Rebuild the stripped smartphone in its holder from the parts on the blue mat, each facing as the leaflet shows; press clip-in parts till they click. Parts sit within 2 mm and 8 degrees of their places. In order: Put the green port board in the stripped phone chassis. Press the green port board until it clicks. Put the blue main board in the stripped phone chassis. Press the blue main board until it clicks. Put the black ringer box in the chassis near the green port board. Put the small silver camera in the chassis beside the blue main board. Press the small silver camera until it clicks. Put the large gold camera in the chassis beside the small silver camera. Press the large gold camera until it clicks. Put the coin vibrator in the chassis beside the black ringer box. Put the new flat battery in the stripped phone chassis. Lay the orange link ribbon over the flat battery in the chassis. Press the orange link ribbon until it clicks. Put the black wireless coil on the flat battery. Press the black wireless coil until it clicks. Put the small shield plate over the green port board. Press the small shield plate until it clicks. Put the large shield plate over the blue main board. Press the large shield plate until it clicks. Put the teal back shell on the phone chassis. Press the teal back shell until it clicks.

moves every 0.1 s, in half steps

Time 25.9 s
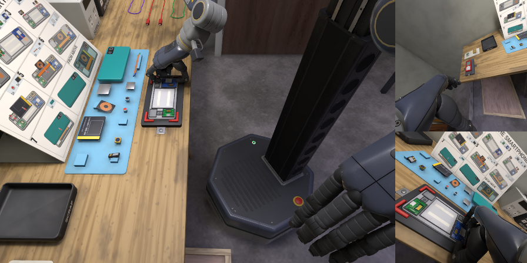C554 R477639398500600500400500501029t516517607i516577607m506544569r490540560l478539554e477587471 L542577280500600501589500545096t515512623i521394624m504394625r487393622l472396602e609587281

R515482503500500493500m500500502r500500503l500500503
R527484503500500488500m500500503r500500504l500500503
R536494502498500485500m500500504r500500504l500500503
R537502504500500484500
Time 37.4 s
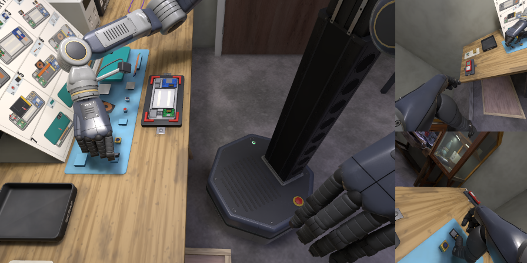C554 R446637334504596473538474411014t517527607i518567607m506544574r490540566l479539560e477602431 L542577280500600501589500545096t515512623i521394624m504394625r487393622l472396602e610587281

R501510502
R501518502498498501500
R501522502
R501518502500498500500
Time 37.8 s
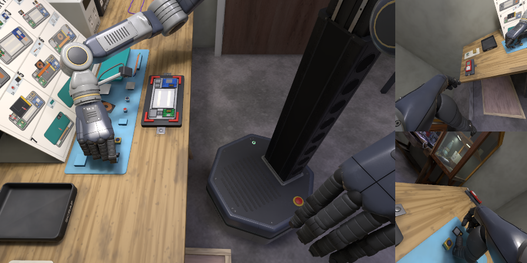C554 R446641334504596473539473412014t517527607i518567607m506544574r490540566l479539560e478603430 L542577280500600501589500545096t515512623i521394624m504394625r487393622l472396602e610587281

R501510502
R501504502
hold
hold
Rt500504500i500496501
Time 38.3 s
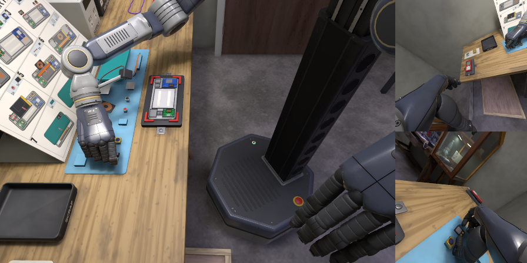C554 R446642334504596473539474412014t517527607i518567607m506544574r490540566l479539560e478603430 L542577280500600501589500545096t515512623i521394624m504394625r487393622l472396602e609587281

Rt500505500
Ri500495500
Ri501495500
Ri501495500
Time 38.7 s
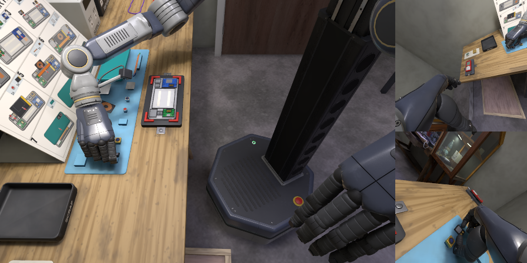C554 R446642335504596473539474412009t517529607i518563608m506544574r490540566l479539560e478603430 L542576280500600501589500545096t515512623i521394624m504394625r487393622l472396602e609587281

Rt500503500i501495500
Rt500503500i500495500
Rt500500499i500498499
Rt500503497i500497498m500500497r500500497l500500498
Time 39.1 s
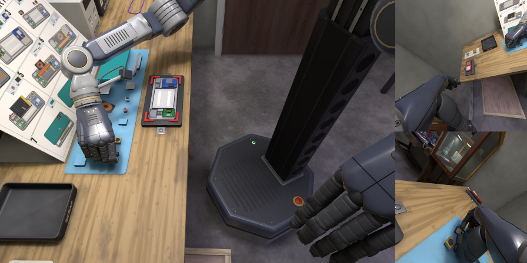C554 R446642334504596473539473412005t517531607i518559608m506544574r490540566l479539560e478603429 L542577280500600501589500545096t515512623i521394624m504394625r487393622l472396602e610587281

Rt501504497l501500497
Rt501505498i501496499m500500497r500500497
Rm500500497r500500497l501501497
Rm500500497r500500497
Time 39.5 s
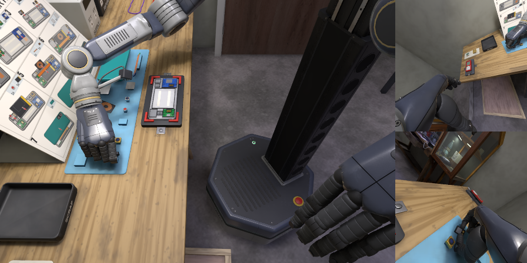C554 R446642334504596473539473412004t517532607i519558607m506544570r490540562l479539557e478603429 L542577280500600501589500545096t515512623i521394624m504394625r487393622l472396602e609587281

Rm500500497r500500497l500500498
Rm500500497r500500497l500500498
R502500503
R502496503m500500497r500501497l500501498
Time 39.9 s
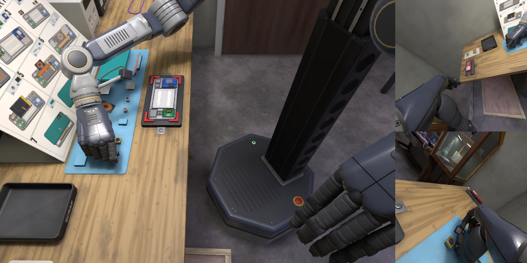C554 R446642334504596473539473412004t517532607i519558607m506544567r490540559l479540554e478603430 L542577280500600501589500545096t515512623i521394624m504394625r487393622l472396602e609587281

R502492503
R504482507500506500500
R509472511500516500500t501504497m500501498r499501499l500501498
R516472523504534500500
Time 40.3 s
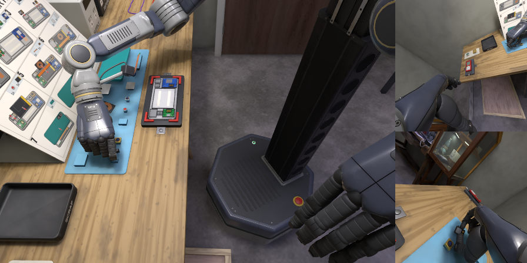C554 R447639335503596473534474410004t517532607i519558608m506544564r490541557l479541552e479605433 L542577280500600501589499545096t515512623i521394624m504394625r487393622l472396602e609587281

R522474534509550499500
R527478540510560497500r500502499e544536553
R530484540509566495500e552538542
R532488539509568495500
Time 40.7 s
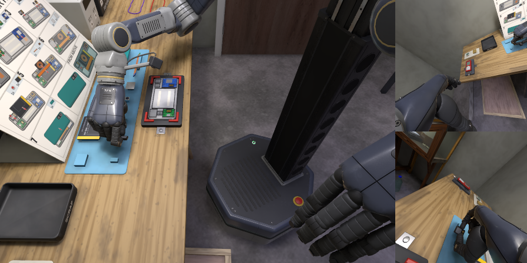C554 R452634344494598481492480402004t518532607i519558608m506545563r490543556l478542551e489613444 L542576280500600501589500545096t515512623i521394624m504394625r487393622l472396602e610587281

R530492540508570493500
R528496541507570492500
R528498544508570491500
R528500544508570491500
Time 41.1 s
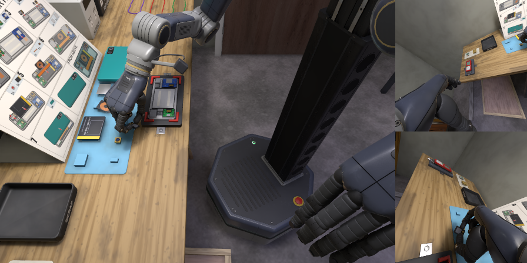C554 R458633353492599489442487420004t518532607i519558608m506545563r490543556l478542551e503622444 L542577280500600501589499545096t515512623i521394624m504394625r487393622l472396602e609587281

R528502544506570490500
R528504544503570489500
R526508545503568489500e513506483
R524512542503564489500e505502485
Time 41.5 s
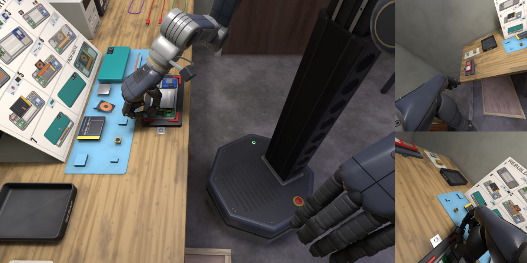C554 R464633362496600494408494461004t518532607i519558608m506545563r490543556l478542551e511625440 L542577280500600501589499545096t515512623i521394624m504394625r487393622l472396602e609587281

R523514535503556489500e505502485
R518514527502540492500e506502490
R511516519501524495500e507502496
R506512510501512497500
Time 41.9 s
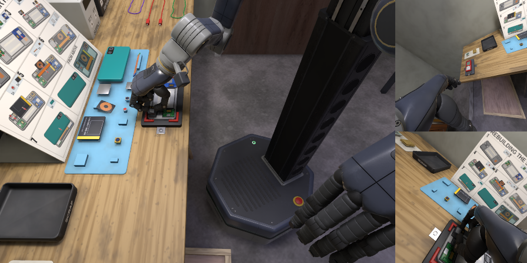C554 R467636368500600495400499492004t518532607i519558608m506545563r490543556l478542551e514626438 L542577280500600501589499545096t515512623i521394624m504394625r487393622l472396602e609587281

hold
hold
R501500502
hold
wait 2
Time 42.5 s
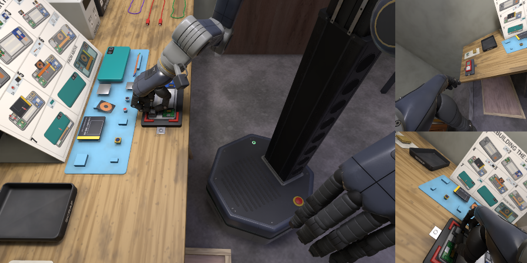C554 R468637368500600495400500494004t518532607i519558608m506545563r490543556l478542551e514626438 L542577280500600501589500545096t515512623i521394624m504394625r487393622l472396602e609587281

R500502504
R500504504
R500508504
R500512504
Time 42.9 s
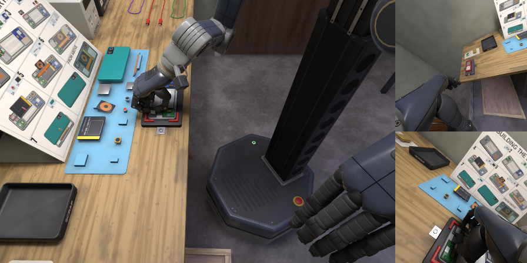C554 R468638369500600495400500494004t518532607i519558608m506545563r490543556l478542551e515626438 L542577280500600501589500545096t515512623i521394624m504394625r487393622l472396602e609587281

R500510504
R500506504500498500500
hold
hold
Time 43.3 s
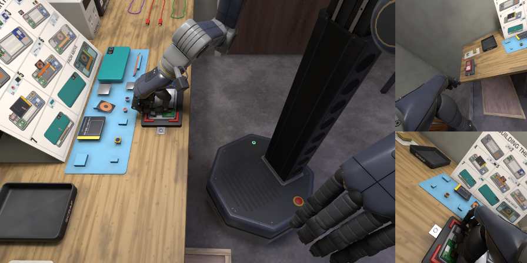C554 R468639369500600495400500493004t518533607i519558608m506545563r490543556l478542551e517627439 L542577280500600501589500545096t515512623i521394624m504394625r487393622l472396602e609587281

hold
Rt500502498i500498499
Rt500500501i500499500
Rt500498500i500501500
